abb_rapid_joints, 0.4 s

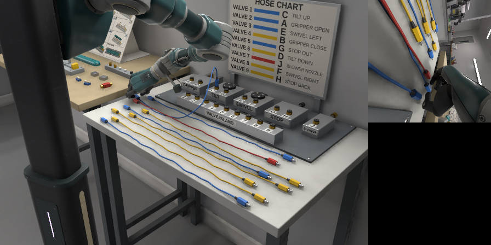R joints 57 18 -94 68 -55 44 36, 488 131 9, 36 56 -75, -84 54 -1, 11, tips 17 28 106, 17 66 108, 6 43 74, -10 40 66, -21 39 60. Torso joints 838. Base. Camera -656 -643 600, 79 39 -46, 43 -90 -2
MoveAbsJ [56.6,18.3,-93.9,67.8,-55.2,44.0,36.2], vmax, fine, tool0;
g_MoveTo 11.3;
Set_thumb [17.3,28.5,106.2];
Set_index [17.4,66.1,108.2];
Set_middle [6.1,43.5,74.2];
Set_ring [-9.7,40.4,65.7];
Set_little [-21.5,38.8,60.0];
Set_torso [838.2];
Set_base [0.0,0.0,0.0];

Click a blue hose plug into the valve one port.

MoveAbsJ [56.5,19.6,-94.1,69.4,-55.5,43.5,36.4], vmax, fine, tool0;
g_MoveTo 11.9;
Set_thumb [17.2,28.3,106.1];
Set_index [17.3,66.1,108.2];
Set_middle [6.0,43.5,73.8];
Set_ring [-9.7,40.5,65.9];
Set_little [-21.2,38.8,60.0];
Set_base [0.0,-0.1,0.0];
